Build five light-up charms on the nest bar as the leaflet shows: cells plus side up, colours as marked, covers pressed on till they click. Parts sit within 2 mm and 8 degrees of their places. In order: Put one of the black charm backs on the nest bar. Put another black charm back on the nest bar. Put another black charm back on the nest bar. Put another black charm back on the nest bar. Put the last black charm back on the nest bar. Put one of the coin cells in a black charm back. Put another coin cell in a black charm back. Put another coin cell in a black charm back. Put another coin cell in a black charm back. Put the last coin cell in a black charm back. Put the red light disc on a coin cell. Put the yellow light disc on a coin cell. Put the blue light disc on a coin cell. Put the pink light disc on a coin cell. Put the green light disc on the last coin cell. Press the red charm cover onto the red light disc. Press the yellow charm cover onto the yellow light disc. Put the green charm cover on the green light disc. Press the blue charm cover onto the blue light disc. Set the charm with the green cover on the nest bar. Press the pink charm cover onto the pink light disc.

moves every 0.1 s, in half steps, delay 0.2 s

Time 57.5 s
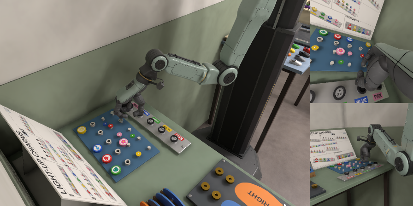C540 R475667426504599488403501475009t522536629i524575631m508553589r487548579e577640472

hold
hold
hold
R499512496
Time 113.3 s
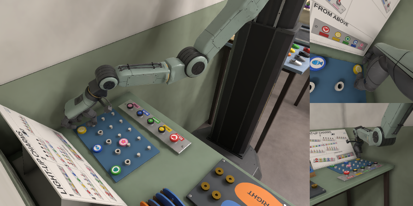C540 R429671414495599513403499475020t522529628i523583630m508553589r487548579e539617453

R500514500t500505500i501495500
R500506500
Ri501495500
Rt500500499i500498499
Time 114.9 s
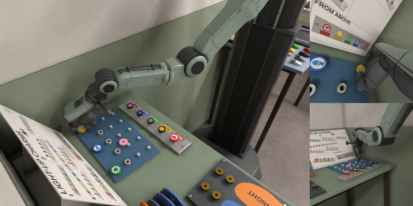C540 R429672413495599513403499475016t522531628i523580630m508553583r487550574e539616453

R581482497500498500500
R597494498
R603498499500498498500
R609500497
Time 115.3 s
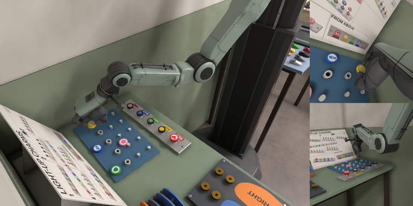C540 R443666413494599513404497474016t522531628i523580630m508553583r487550574e548624455

R609502497502498498500
R609502497
R607502497500498498500
R607502497
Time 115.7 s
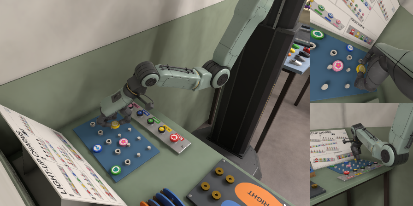C540 R467666413493599513404497472016t522531628i523580630m508553583r487550574e566635460

R609500499501498496500
R609500497
R607502497500498498500
R593502497
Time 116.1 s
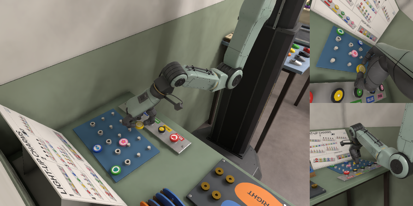C540 R491665412494599512404497471016t522531628i523580630m508553583r487550574e583641466

R573500498
R545500498
R516502498500498498500
hold
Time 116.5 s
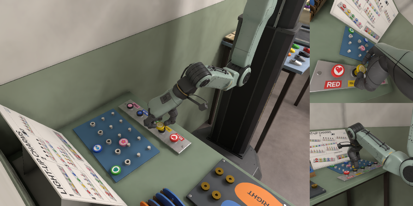C540 R509665412493599512405497470016t522531628i523580630m508553583r487550574e595643474

R500500500
hold
R500506498500496498500
R500516498500490500500
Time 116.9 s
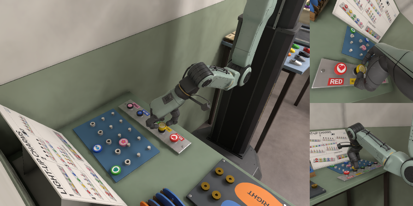C540 R510666412494599512405498469016t522531628i523580630m508553583r487550574e596643475

R500518500500492500500
R500516500
R500514500
R500512500
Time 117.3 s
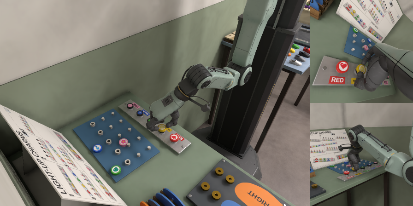C540 R510669411494599512406499465016t522531628i523580630m508553583r487550574e597643476

R500514500
R500518500
R500516500t501502501i500497500r500500499
Rt501502500m500500499
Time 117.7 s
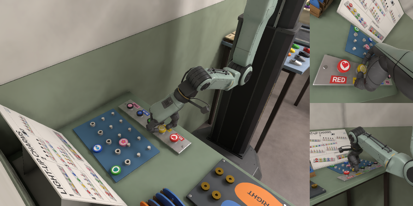C540 R510671411494599512406498465016t522531628i523580630m508553583r487550574e598643476

hold
hold
R500504500t500503500
R500506500t500505499i501495498m500500498r500500498
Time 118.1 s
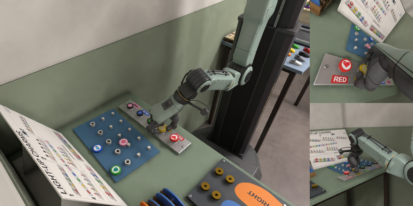C540 R510673411494599512406498465015t523532628i523579630m508553582r487550573e598643477

Rt500506498i501494497m500500497r500501497
Rt500507497i501493497m500500496r500501497
Rt500508497i501492497r500501497
Rt500509497i501491497m500501497
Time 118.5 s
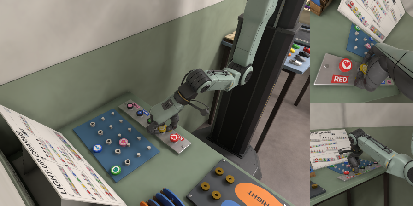C540 R510673411494599512406498465014t523533628i523578630m508553579r487550571e598643477

Rt500511497i502489496
R498506502i502488495
R498508502t500512496i502487495r499501499
Rt501512496i502488496
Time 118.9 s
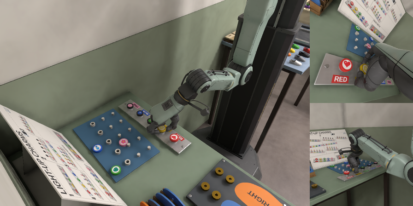C540 R510673411494599512406498465013t523534628i523578629m508554576r487551568e598643477

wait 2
R500502502t500506498i501494498
R500500502t499500500i500499500
Rt500499500i500500499
R498500502i500500499
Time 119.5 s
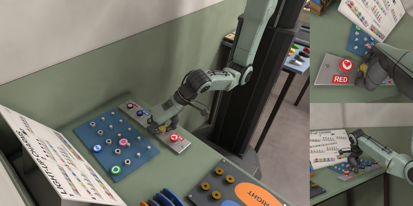C540 R511673411494599512406498465013t523534628i524578630m508554576r486552567e598643477

R498490502t500499500
R500478502t500498500i500501500
R500474502t499494501i499505500m500500501r500500501
R501476504t499493500i499507501m500499506r500498505
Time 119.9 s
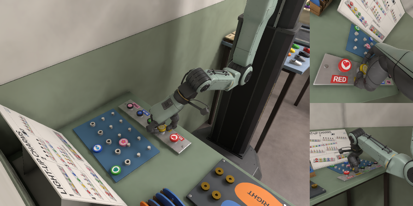C540 R510672412494599512406498465016t523532629i523580629m508554576r486552567e598643477

R502484502t499496500m500498509r500499506
Ri500502501m500498509r500499506
Rt500501500m500500507r501499506
Rt500502500i500498500m500501505r501498506
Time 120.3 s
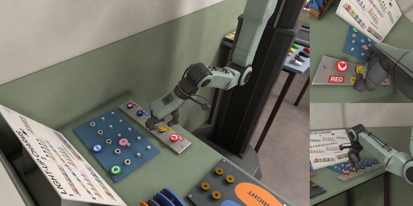C540 R511667412494599512406498465025t522525629i522586630m508552583r486551573e597643476

Rt500505500i500495500
Rt500505500
Ri501495500
Rt500502500i501495500
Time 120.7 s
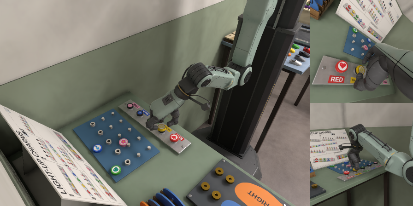C540 R511667412494599512406498465020t522529629i523583630m508553589r487549579e597643476

Rt500502500i501495500
R500500502t500502500i500495500
Rt500503500i500495500
Rt500504500i500495500
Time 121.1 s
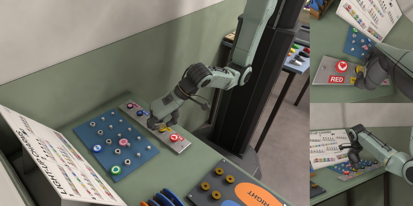C540 R511667412494599512406498465013t522532629i524577630m508553590r487549579e597643476

Rt500504500i501495500
Rt500504500i501495500
Rt500503500i501495500
R500500500t500503500i500495500
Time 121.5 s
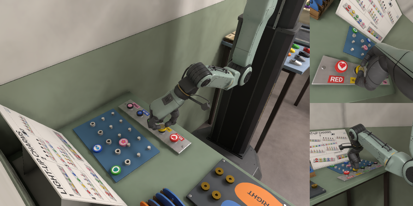C540 R510667412494599512406498465006t522537629i524571631m508553590r487549579e597643476

Rt500503500i500495500
Rt500504500i500495500
Rt500505500
Rt500505500
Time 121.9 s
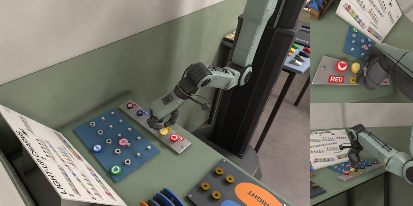C540 R510667412494599512406498465000t522541629i525565631m508553590r487549579e597643476

Rt500505500
R500502500t500505500
R500506500t500505500
R500510500t500502498i500497498m500500499
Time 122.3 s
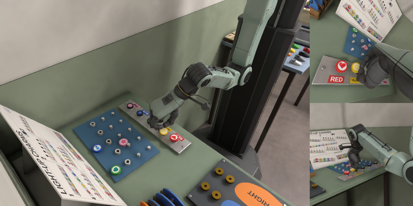C540 R510667412494599512406498465000t522546629i525563631m508553590r487549579e597643476

R500514500t501504497i501494497m500500496r500500497
R500516500t501506496i501492496
R500518502i501493497m500500496r500500496
R500520502m500500496r500500497
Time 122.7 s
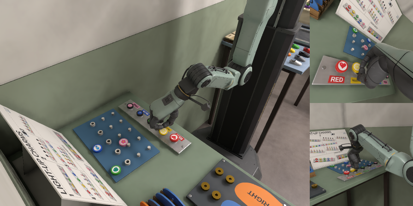C540 R510668412493599512406498465000t522547628i525562629m508553587r487549578e598643476

R500520502m500500496r500500497
Rm500500496r500500497
Rm500500496r500501497
Rm500500496r500501497
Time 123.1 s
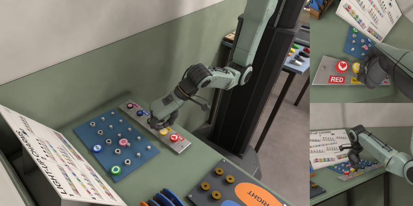C540 R510668412493599512406498465000t521547627i526561629m508553582r487549574e598643476

R500520502m500500497r500501497
R500524502m500501497r500501497
R500528502
Rr499501498
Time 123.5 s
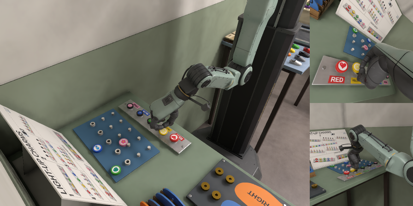C540 R510668412493599511406497465000t521547627i526561629m508553577r487550570e598643476

Rr499501499
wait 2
R500530502
R500534502
Ri501495499
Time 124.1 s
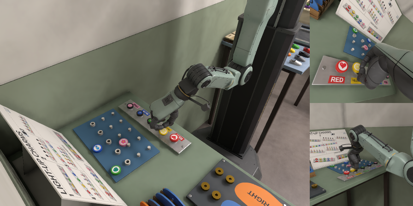C540 R510668412493599511406497465000t521547626i526561628m508554576r486551567e598643476

hold
hold
R500524500
R500514500
R500508500
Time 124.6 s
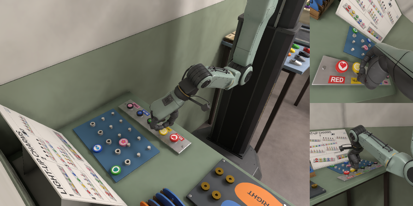C540 R510668412493599511406497465000t521547626i526561628m508554576r486551567e598643476

R498504502
R497502504
R497504506
R497504510
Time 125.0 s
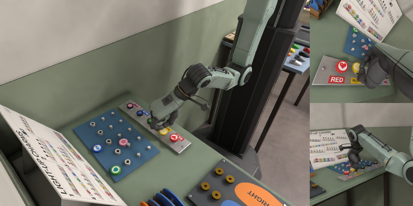C540 R510668412494599512406498465000t521547627i526560629m508554576r486551567e597643476

R496504512
R497504510
R497504510
hold
